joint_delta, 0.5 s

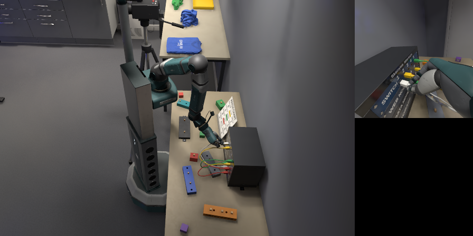R joints 72 49 136 -63 63, 243 -450 183, 68 -35 -65, -46 -89 -1, 0, tips 14 38 125, 16 55 126, 7 43 69. Torso joints 836. Base. Camera -475 -1166 1423, 34 60 -73, 88 -48 2

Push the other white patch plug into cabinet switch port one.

R484501478524500501t504526489i505472488m500500495 B500500500
